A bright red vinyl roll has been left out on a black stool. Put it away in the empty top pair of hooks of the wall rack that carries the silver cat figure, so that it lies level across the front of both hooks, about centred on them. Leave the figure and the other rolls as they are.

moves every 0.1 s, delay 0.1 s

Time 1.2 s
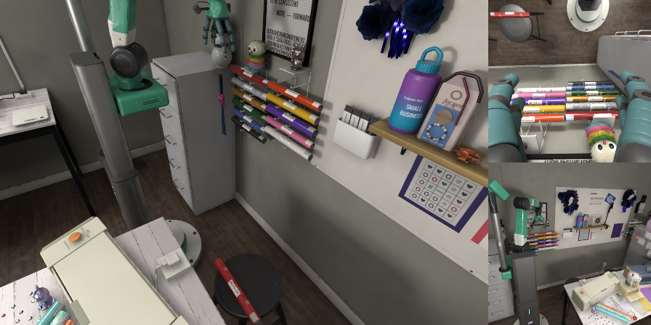C536 R479562523500600500444500583126t518426647i518574647m482574647r482426647e405482526

hold
R500501500
R500505500e500505500
R500511500e500511500
R500516500e500517500
R500520500e500520500
R500524500e500522500
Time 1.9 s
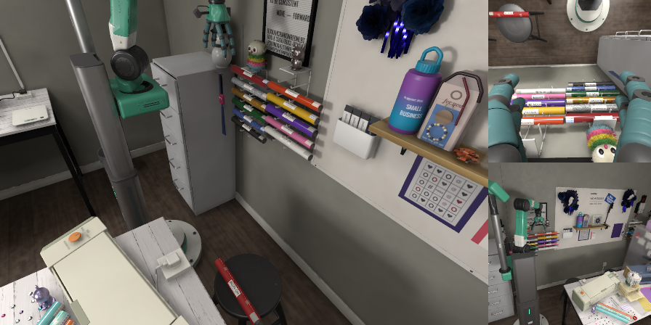C536 R479566523500600500444500583126t518426647i518574647m482574647r482426647e405486526

R500527500e501522500
R500526500e501522500
R500524500e500522500
R500521500e500522500
R500522500e500522500
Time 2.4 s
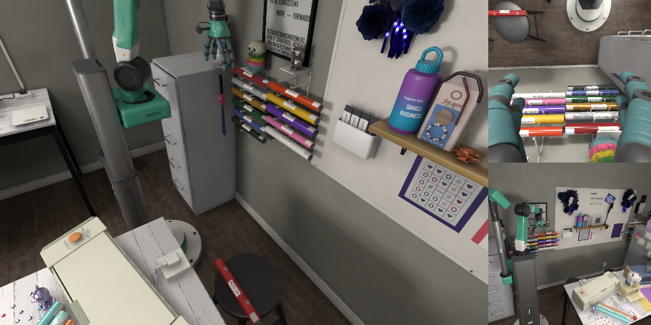C536 R479579523500600500444500583126t518426647i518574647m482574647r482426647e406497526

R500521500e500522500
R500522500e500522500
R500520500e500522500
R500521500e500522500
R500523500e500522500
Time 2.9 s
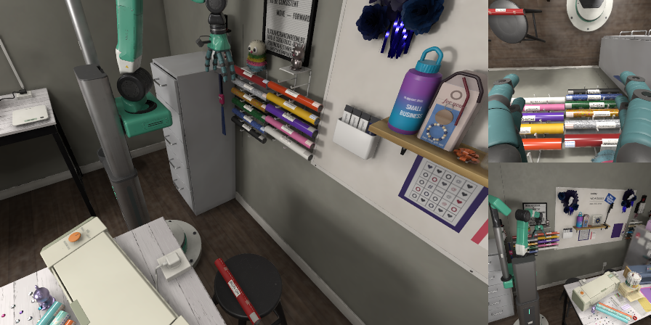C536 R479590523500600500444500583126t518426647i518574647m482574647r482426647e406509526

R500522500e500522500
R500521500e500521500
R500520500e500521500
R500521500e500522500
R500521500e500522500
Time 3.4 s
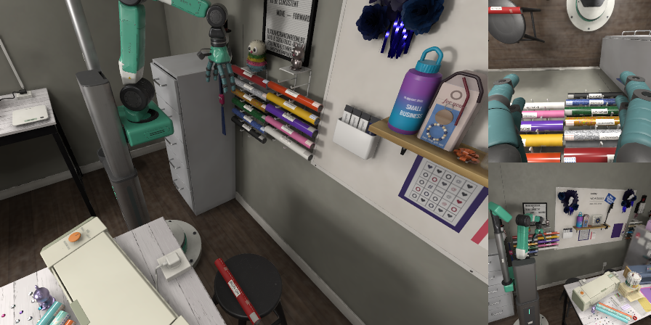C536 R479602523500600500444500583126t518426647i518574647m482574647r482426647e406520526

R500522500e500522500
R500522500e500522500
R500521500e500522500
R500522500e500522500
R500520500e499522500
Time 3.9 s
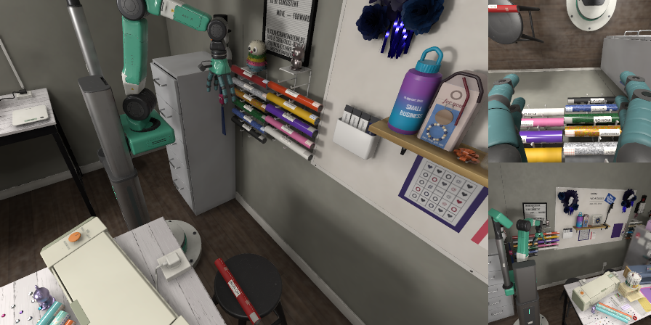C536 R479613523500600500444500583126t518426647i518574647m482574647r482426647e406531526

R500517500e499522500
R500511500e498516500
Re499508500
hold
hold
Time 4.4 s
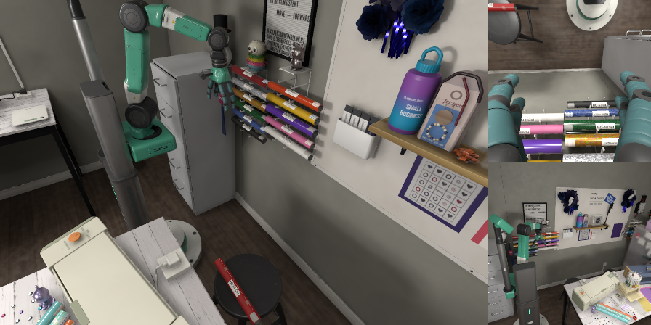C536 R479620523500600500444500583126t518426647i518574647m482574647r482426647e405540526

hold
hold
R505506493t500508500i500492500m500492500r500508500
R510511484500501500500t500512500i500488500m500488500r500512500
R516518473500502500500t500511500i500489500m500489500r500511500
R519522466500504500500t500508499i500490499m500490499r500510499
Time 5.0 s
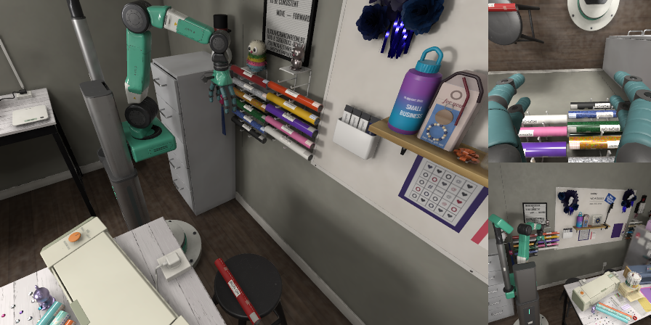C536 R481623519500600500444500583112t518436647i518564647m482564647r482436647e408540526

R519526460500507500500t500506500i500489500m500489500r500511500
R519528456500510500500t500505500i500489500m500489500r500511500
R517529454499512500500t500506500i500488500m500488500r500512500
R515530453499514499500t500507500i500489500m500489500r500511500
R512531453499517499500t500508500i500489500m500489500r500511500
